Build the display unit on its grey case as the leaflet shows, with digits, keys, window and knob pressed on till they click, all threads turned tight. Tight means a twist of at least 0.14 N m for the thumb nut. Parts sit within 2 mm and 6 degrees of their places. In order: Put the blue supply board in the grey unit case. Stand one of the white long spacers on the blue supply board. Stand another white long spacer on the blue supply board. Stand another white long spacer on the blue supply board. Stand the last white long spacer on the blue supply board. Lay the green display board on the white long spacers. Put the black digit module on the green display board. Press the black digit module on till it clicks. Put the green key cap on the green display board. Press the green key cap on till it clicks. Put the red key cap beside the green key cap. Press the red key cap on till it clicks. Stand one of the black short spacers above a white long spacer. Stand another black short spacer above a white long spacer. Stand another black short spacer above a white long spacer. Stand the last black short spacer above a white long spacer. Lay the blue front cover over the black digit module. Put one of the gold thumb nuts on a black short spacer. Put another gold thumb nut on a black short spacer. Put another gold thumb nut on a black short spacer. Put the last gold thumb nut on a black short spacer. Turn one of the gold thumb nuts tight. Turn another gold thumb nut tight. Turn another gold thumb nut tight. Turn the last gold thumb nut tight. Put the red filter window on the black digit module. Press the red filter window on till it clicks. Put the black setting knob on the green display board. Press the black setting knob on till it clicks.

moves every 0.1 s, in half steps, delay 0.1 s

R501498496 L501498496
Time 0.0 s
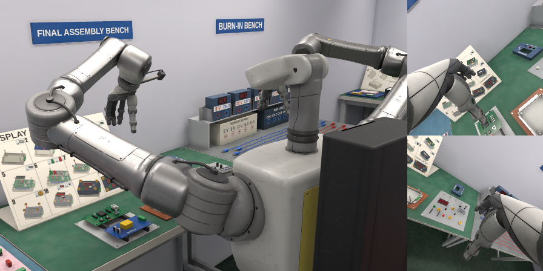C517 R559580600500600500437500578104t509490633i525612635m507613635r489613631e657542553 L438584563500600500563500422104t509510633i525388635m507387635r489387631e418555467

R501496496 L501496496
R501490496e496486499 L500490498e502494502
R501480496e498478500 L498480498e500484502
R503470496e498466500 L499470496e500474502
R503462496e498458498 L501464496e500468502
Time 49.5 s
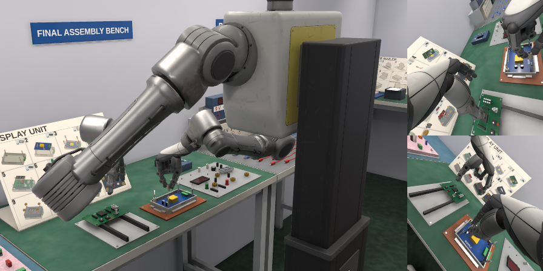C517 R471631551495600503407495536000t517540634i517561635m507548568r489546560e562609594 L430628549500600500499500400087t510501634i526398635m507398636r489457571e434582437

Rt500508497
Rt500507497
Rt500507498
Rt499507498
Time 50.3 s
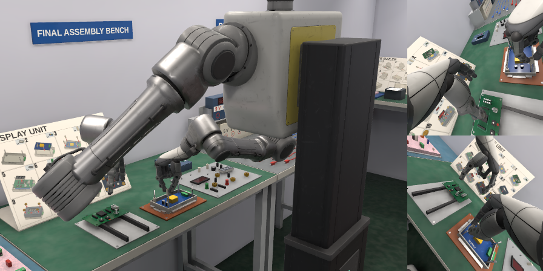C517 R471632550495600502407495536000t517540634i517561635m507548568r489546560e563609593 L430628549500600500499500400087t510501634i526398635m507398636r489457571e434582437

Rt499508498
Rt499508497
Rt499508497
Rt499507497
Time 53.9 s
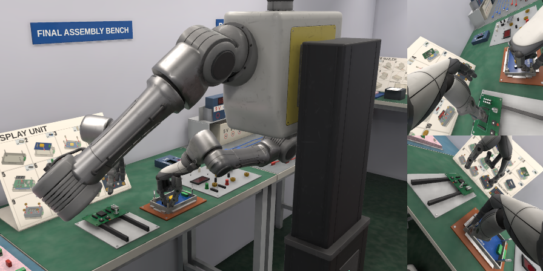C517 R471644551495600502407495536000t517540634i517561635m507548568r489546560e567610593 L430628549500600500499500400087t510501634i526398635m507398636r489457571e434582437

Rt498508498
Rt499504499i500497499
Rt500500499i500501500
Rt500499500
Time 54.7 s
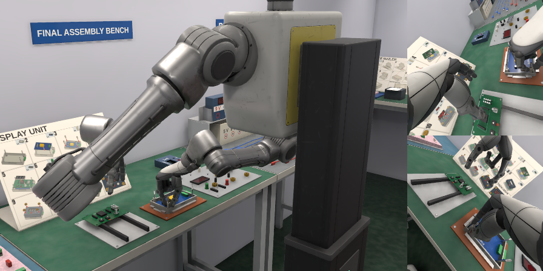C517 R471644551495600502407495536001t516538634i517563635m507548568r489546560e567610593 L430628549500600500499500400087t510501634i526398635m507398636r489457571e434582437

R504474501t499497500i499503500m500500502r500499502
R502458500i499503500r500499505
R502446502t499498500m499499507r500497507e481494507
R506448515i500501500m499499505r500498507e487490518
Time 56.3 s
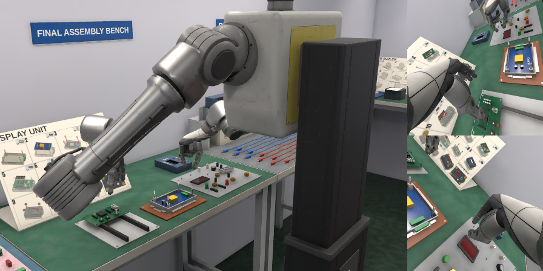C517 R486634611495600502407495536007t516534634i517568635m507547580r489544571e597584628 L430627549500600500499500400087t510501634i526398635m507398636r489457571e434582437

R532514615
R524512589
R516512559
R511508532
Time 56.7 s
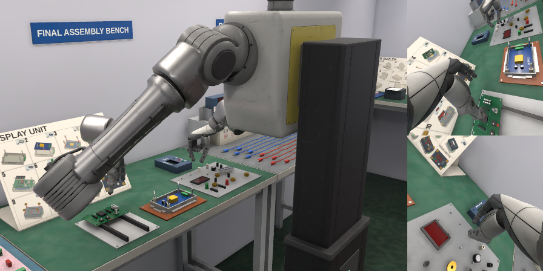C517 R492638635495600502407495536007t516534634i517568635m507547580r489544571e605573634 L431627549500600500499500400087t510501634i526398635m507398636r489457571e434582437

R506504511
hold
hold
R500498498
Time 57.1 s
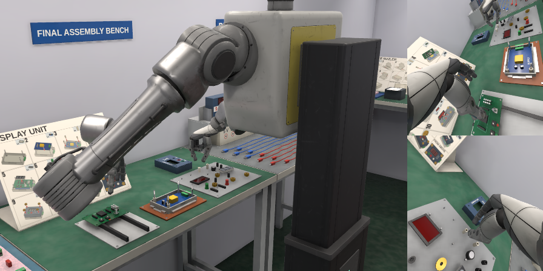C517 R494639639495600502407495536007t516534634i517568635m507547580r489544571e607572635 L431627549500600500499500400087t510501634i526398635m507398636r489457571e434582437

hold
hold
R499498496
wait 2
R500498498
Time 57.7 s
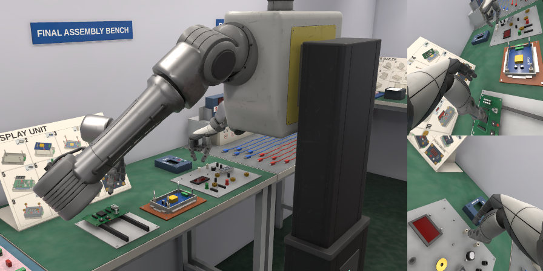C517 R493639639495600502407495536007t516534634i517568635m507547580r489544571e606572635 L430627549500600500499500400087t510501634i526398635m507398636r489457571e434582437

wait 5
R502508498
R502518498
R502530498
R502536498e493516491
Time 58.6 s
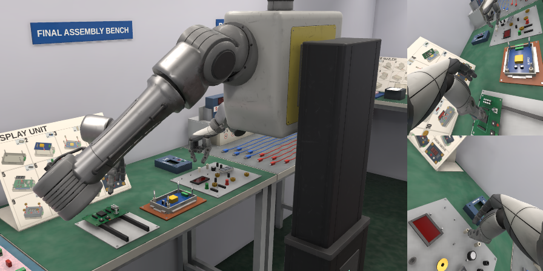C517 R493642639495600502407495536007t516534634i517568635m507547580r489544571e606574633 L430627549500600500499500400087t510501634i526398635m507398636r489457571e434582437

R502532498
R500522498500500502500t500501500i500499500
R500512498t500504500i500496500
hold
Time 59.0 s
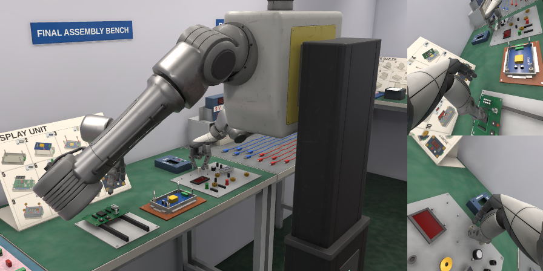C517 R493647639495600502407495536007t516534634i517568635m507547580r489544571e605576632 L430627549500600500499500400087t510501634i526398635m507398636r489457571e434582437

Rt500504500i500496500
Rt500503500i500496500
Rt500499500i500499500
Rt500504499i501495499m500500499r500500499
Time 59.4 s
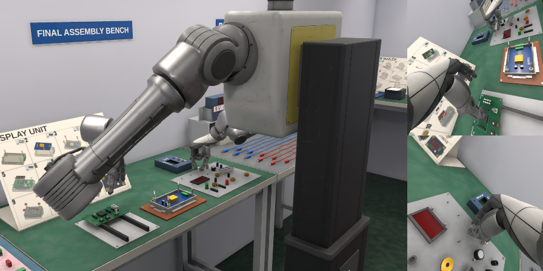C517 R493648639495600502407494536000t517539634i517563636m507547580r489544571e605577632 L430628549500600500499500400087t510501634i526398635m507398636r489457571e434582437

Rt500508497i501492497m500500496r500500497
hold
Rt500508498m500500497r500500497
Rt500507498m500500497r500500497
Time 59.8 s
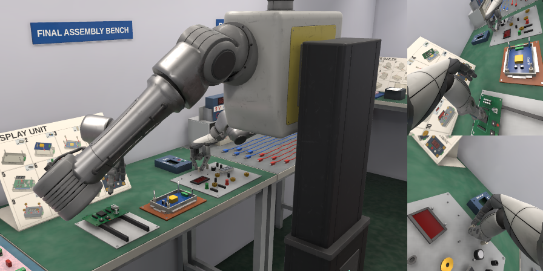C517 R493648639495600502407494536000t517539634i517561635m507547577r489544568e605577632 L430628549500600500499500400087t510501634i526398635m507398636r489457571e434582437

Rt500507498m500500497r500500497
Rt500507498m500500497r500501497
R500496498t500507498m500500497r500501497
R500486498
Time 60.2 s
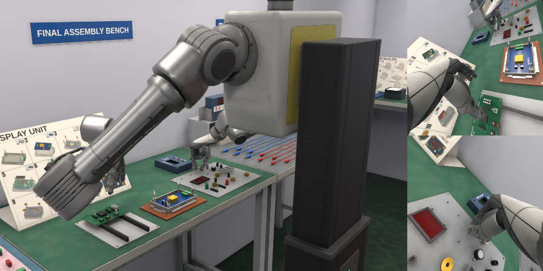C517 R493648639495600502407494536000t517540634i517561635m507547573r489544564e605577632 L430627549500600500499500400087t510501634i526398635m507398636r489457571e434582437

R501474494t500507498m500500497r500501497
R496468477
R487468455t500507498m500501497r500501498
R480468428
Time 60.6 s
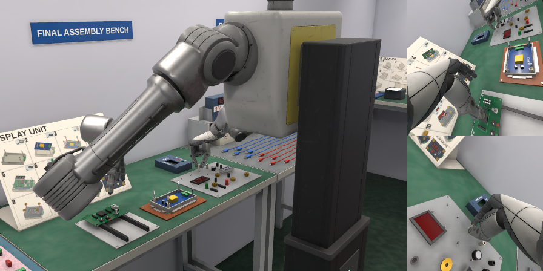C517 R493644637495600502407494536000t517540634i517561635m507547570r489545561e606575632 L431627549500600500499500400087t510501634i526398635m507398636r489457571e434582437

R475466409
R470468398e458536483
R469468395e448538481
R467470393e443544476
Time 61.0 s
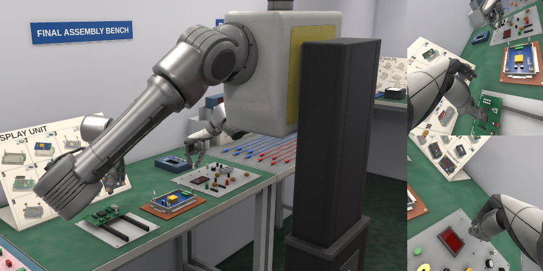C517 R488638620495600502407494536000t517540634i517561635m507548568r489546560e601581629 L430627549500600500499500400087t510501634i526398635m507398636r489457571e434582437

R469472392e436548469
R469474392e433548463
R471476396e430546458
R475484409e438538459
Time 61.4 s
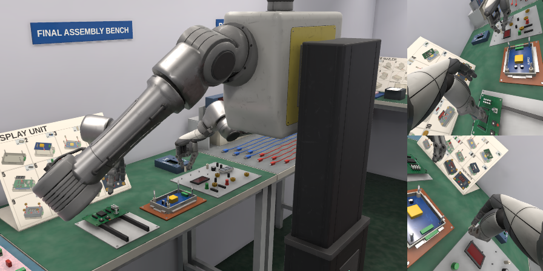C517 R481632598494600502407494536000t517540634i517561635m507548568r489546560e589591623 L430627549500600500499500400087t510501634i526398635m507398636r489457571e434582437

R480494426
R487506453
R496516477
R501514494
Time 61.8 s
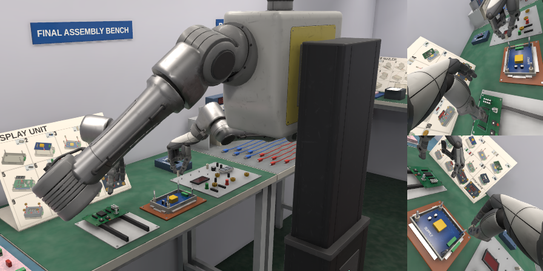C517 R476631582495600502407494536000t517540634i517561635m507548568r489546560e579599615 L430628549500600500499500400087t510501634i526398635m507398636r489457571e434582437

R502506498
hold
hold
hold
hold
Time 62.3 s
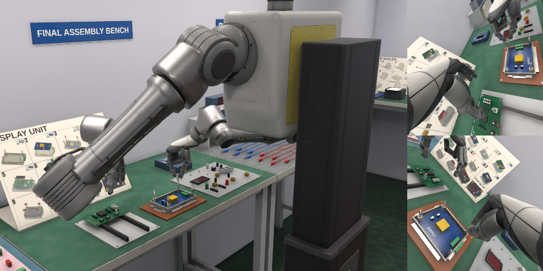C517 R476633582495600502407494536000t517540634i517561635m507548568r489546560e579599614 L430628549500600500499500400087t510501634i526398635m507398636r489457571e434582437

R504498501
hold
R504498501
hold
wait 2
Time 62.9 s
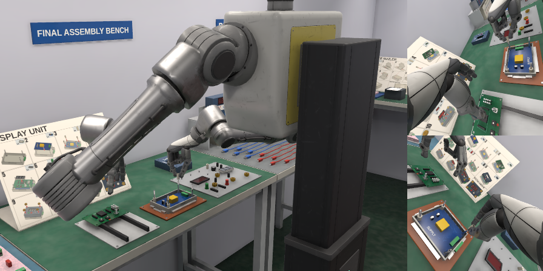C517 R477632582495600502407494536000t517540634i517561635m507548568r489546560e579599614 L430628549500600500499500400087t510501634i526398635m507398636r489457571e434582437

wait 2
R502500500t500508498r500501500
R502502500
R502504500
R502506500t500507498
R502508500
